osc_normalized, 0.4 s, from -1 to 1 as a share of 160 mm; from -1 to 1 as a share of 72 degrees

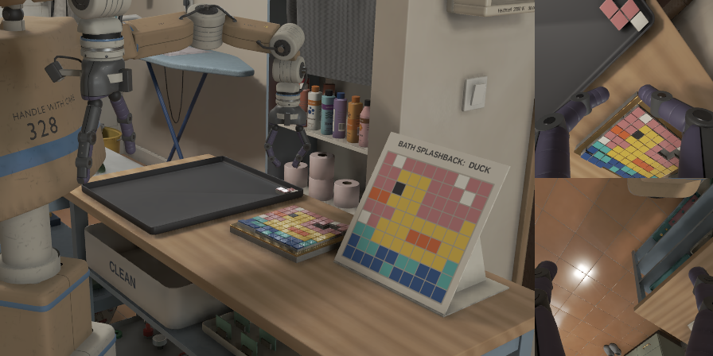R 336 -268 357, 0 0 -100, 0 100 0, 126, tips 0 -74 146, 0 74 147. L 398 557 115, 0 -1 -100, 98 22 0, 28, tips 0 23 146, 0 -22 146. Base. Camera 846 -1239 688, -25 91 -32, 96 27 1

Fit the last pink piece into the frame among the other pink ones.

[0.000, 0.000, 0.000, 0.000, 0.000, 0.000, -1.00, 0.000, 0.000, 0.000, 0.000, 0.000, 0.000, -0.111, 0.330, -0.164, 0.003, 0.000, 0.410, 0.71, 0.000, -0.029, -0.008, 0.000, 0.044, -0.013, 0.000, 0.000, 0.000]
